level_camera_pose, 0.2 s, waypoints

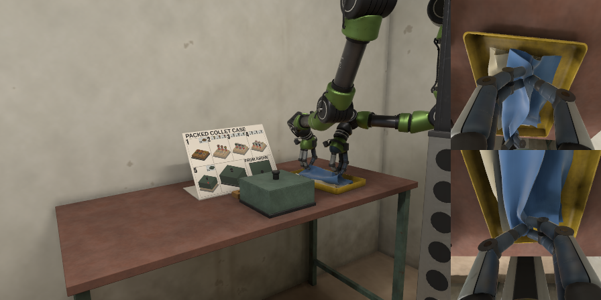R 472 402 1387, 0 100 0, 83 0 57, 0, tips 0 -6 144, 12 8 146, -12 8 145. L 385 416 1553, 0 100 0, 84 0 54, 0, tips 0 8 143, 12 -9 145, -12 -8 145. Base. Camera 474, -1 20 98, 100 4 0
R618601597500600500583500557000t500500500i500500500m500500500 L596604638500600500584500554000t500500500i500500500m500500500 B500500500

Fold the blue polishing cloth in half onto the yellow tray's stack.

R618599597500600500582500557000t500507497i500494498m500495498 L595601638500600500584500554001t500494498i500506498m500505498
